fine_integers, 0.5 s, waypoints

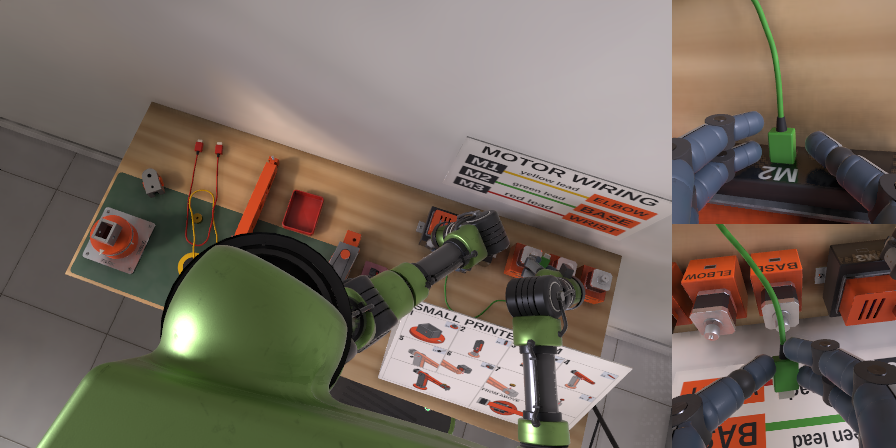R 486 -106 182, 50 15 -85, -20 98 5, 9, tips 0 -14 145, 12 8 146, -12 15 147. L 451 59 37, -3 -22 -97, -3 97 -22, 29, tips 0 24 145, 12 -22 147, -12 -23 147. Base. Camera 77 147 1285, 24 15 -96, 50 -86 -1
48647,-10550,18194,-2450,25871,1409,888,0,-1411,14477,1152,838,14620,-1151,1535,14723,45083,5867,3687,403,-30870,3484,2889,0,2360,14549,1151,-2225,14669,-1151,-2253,14688,0,0,0

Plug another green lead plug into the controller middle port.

45484,-11264,9616,-3476,31047,2508,0,0,-337,14053,1152,3,14272,-1152,492,14362,44066,5709,8611,395,-30894,3616,2887,0,2319,14552,1152,-2213,14674,-1151,-2259,14688,-2,1,0
